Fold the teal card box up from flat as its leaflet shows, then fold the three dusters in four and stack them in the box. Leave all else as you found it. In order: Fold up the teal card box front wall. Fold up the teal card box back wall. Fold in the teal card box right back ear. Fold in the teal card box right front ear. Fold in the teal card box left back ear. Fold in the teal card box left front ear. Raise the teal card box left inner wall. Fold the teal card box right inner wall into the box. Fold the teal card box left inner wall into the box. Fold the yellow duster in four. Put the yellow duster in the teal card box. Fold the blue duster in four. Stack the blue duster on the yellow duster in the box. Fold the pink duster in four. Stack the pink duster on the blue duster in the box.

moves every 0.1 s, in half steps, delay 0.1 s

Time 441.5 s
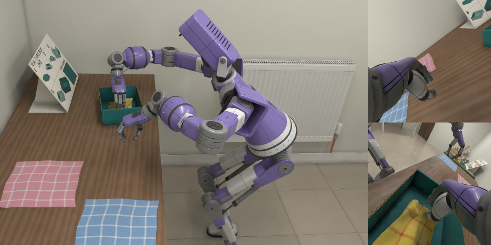C532 R441740673500600500524500403020t515529625i521564625m504565625r487566622e497697727 L462723577486599498599514509027t515474624i521432625m504432626r487432621e538679519

R504506498494510498500t500492499i500508500m500507500r500507500
R504510501492512497500t500487500i500513500m500513500r500510500
R506514499492512497500t500487500i500513500m500513500r500511500
R503516500496508499500t500491500r500509500
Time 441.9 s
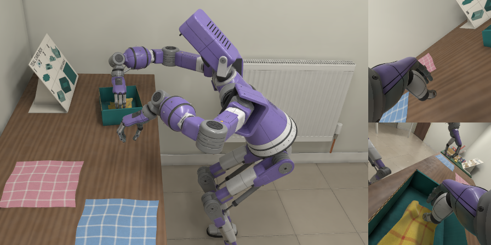C532 R442742673501600497518497402035t515522624i521572626m504572625r487572622e498697729 L462723577486599498599514509027t515474624i521432625m504432626r487432621e538679519

R500518500
R500520500
R500520500
R502518501
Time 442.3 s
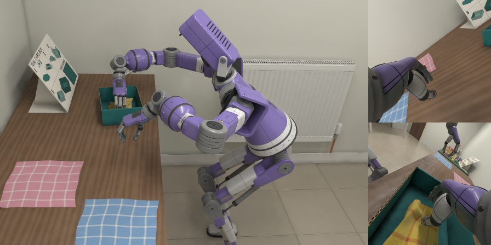C532 R442746673501600495515495401052t515513624i521580625m504580625r487581622e500700731 L462724577486599498599514509027t515474624i521432625m504432626r487432621e538679519

R500518500
R500518500
R500518500
R499514502
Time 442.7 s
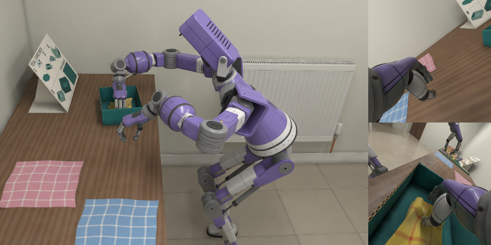C532 R442749673501600495515495401052t515513624i521580625m504580625r487581622e500701731 L462723577486599498599514509027t515474624i521432625m504432626r487432621e538679519

R499510502
R500506500
hold
hold
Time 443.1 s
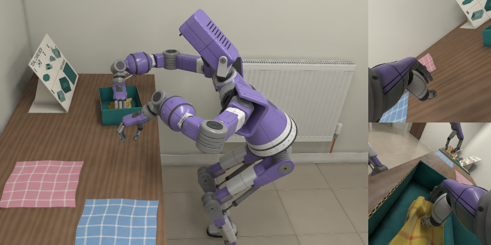C532 R442751673501600495515495401052t515513624i521580625m504580625r487581622e500702731 L462723577486599498599514509027t515474624i521432625m504432626r487432621e538679519

Rt500503500i500498500m500498500r500498500
Rt500506500i500495500m500495500r500495500
Ri500495500r500495500
Ri500495500m500495500r500495500
Rt500505500i500495500m500495500r500495500
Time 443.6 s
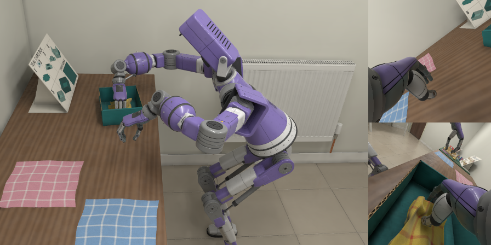C532 R442751673501600495515495401045t515516624i521575626m504576625r487576622e500702731 L462723577486599498599514509027t515474624i521432625m504432626r487432621e538679519

Ri500495500m500495500r500494500
Ri500495500m500495500r500494500
Rt500505500i500494500m500495500r500494500
Rt500505500i500494500m500495500r500494500
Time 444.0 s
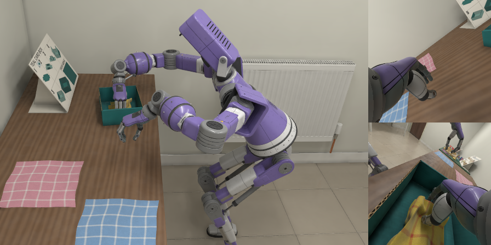C532 R442751673501600495515495401037t515517624i521569626m504569625r487569622e500702731 L462723577486599498599514509027t515474624i521432625m504432626r487432621e538679519

Rt500506500i500494500m500495500r500494500
Rt500506500i500494500m500495500r500494500
Rt500507500i500494500m500495500r500494500
Rt500507500i500494500m500495500r500494500
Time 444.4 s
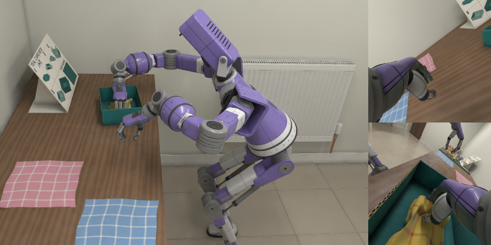C532 R442751673501600495515495401027t515520625i521561626m504563625r487561622e500702731 L462723577486599498599514509027t515474624i521432625m504432626r487432621e538679519

Rt500508500i500494500m500495500r500494500
Rt500509500i500494500m500495500r500494500
Rt500510499i500493499m500495500r500494499
Rt500510499i500493499m500495500r500493499
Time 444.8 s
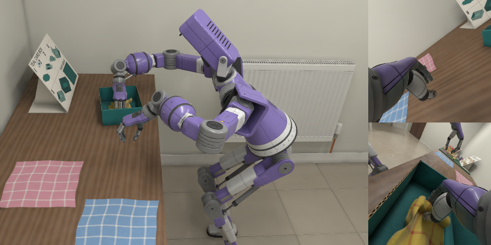C532 R442751673501600495515495401015t515526625i521555626m504557626r487554622e500702731 L462723577486599498599514509027t515474624i521432625m504432626r487432621e538679519

Rt500505499i500493498m500494500r500494500
Rm500494500
R500506500m500494500
Rt500511498m500498499
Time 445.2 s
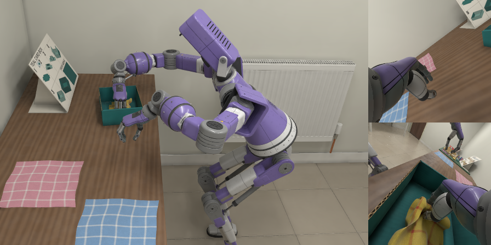C532 R442751673501600495515495401008t515526625i521549625m504551626r487548622e500702731 L462723577486599498599514509027t515474624i521432625m504432626r487432621e538679519

Rt502524494i499492497m501496497
Rt503534487i498485493m501493495
Rt504535485i497482492m501491495
hold
